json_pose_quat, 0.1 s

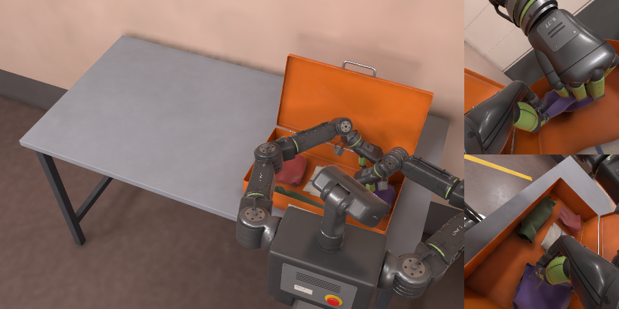R 431 -47 83, -3 -20 -98, 3 98 -20, 0, tips 11 36 124, 17 51 125, 3 52 126, -13 48 122, -28 49 110. L 546 -52 82, -6 -22 -97, 4 97 -22, 0, tips 15 -34 124, 17 -49 125, 4 -46 125, -13 -47 122, -28 -49 110. Base. Camera -776 -73 1562, 62 27 -74, 37 -93 -2
{"right": {"position": [0.431, -0.047, 0.083], "rotation": [0.012, -0.014, -0.995, 0.099], "gripper": 0.000, "thumb": [0.011, 0.036, 0.124], "index": [0.017, 0.051, 0.125], "middle": [0.003, 0.052, 0.126], "ring": [-0.013, 0.048, 0.122], "little": [-0.028, 0.049, 0.110]}, "left": {"position": [0.546, -0.052, 0.082], "rotation": [0.029, -0.022, -0.993, 0.110], "gripper": 0.000, "thumb": [0.015, -0.034, 0.124], "index": [0.017, -0.049, 0.125], "middle": [0.004, -0.046, 0.125], "ring": [-0.013, -0.047, 0.122], "little": [-0.028, -0.049, 0.110]}, "base": [0.000, 0.000, 0.000]}

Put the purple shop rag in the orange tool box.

{"right": {"position": [0.430, -0.035, 0.070], "rotation": [0.014, -0.014, -0.995, 0.093], "thumb": [0.018, 0.062, 0.114], "index": [0.019, 0.036, 0.120], "middle": [0.004, 0.044, 0.122], "ring": [-0.012, 0.047, 0.122]}, "left": {"position": [0.546, -0.040, 0.069], "rotation": [0.031, -0.021, -0.994, 0.104], "thumb": [0.017, -0.055, 0.116], "index": [0.020, -0.035, 0.119], "middle": [0.005, -0.041, 0.121], "little": [-0.028, -0.050, 0.110]}}
